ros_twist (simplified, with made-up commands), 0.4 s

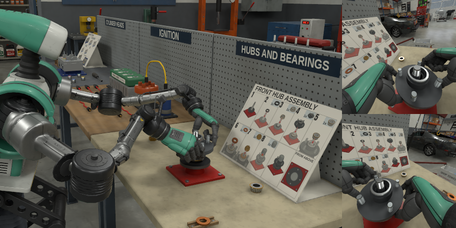R 580 -126 87, 39 40 -83, 78 -62 7, 30, tips 6 16 123, 13 79 125, 6 43 72, -10 41 64, -21 39 58. L 640 -53 90, -27 -44 -86, -78 62 -8, 27, tips 5 -19 124, 14 -77 125, 6 -44 73, -10 -40 65, -21 -39 59. Base. Camera 259 -1251 572, 21 94 -28, 98 -21 1

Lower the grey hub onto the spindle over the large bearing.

right_twist: {linear: {x: 0.000, y: 0.002, z: -0.030}, angular: {x: 0.00, y: 0.00, z: 0.00}}
right_gripper: {position: 0.027}
right_thumb: {thumb_x: 0.000, thumb_y: 0.000, thumb_z: 0.000}
right_index: {index_x: 0.000, index_y: 0.000, index_z: 0.000}
right_middle: {middle_x: 0.000, middle_y: 0.000, middle_z: -0.003}
right_ring: {ring_x: 0.000, ring_y: 0.000, ring_z: 0.000}
right_little: {little_x: -0.001, little_y: 0.000, little_z: -0.003}
left_twist: {linear: {x: 0.000, y: 0.001, z: -0.032}, angular: {x: 0.00, y: 0.00, z: 0.00}}
left_gripper: {position: 0.011}
left_thumb: {thumb_x: 0.000, thumb_y: 0.000, thumb_z: 0.000}
left_index: {index_x: 0.000, index_y: 0.000, index_z: 0.000}
left_middle: {middle_x: 0.000, middle_y: 0.000, middle_z: 0.000}
left_ring: {ring_x: 0.000, ring_y: 0.000, ring_z: 0.000}
left_little: {little_x: 0.000, little_y: 0.000, little_z: 0.000}
cmd_vel: {linear: {x: 0.000, y: 0.000}, angular: {z: 0.000}}
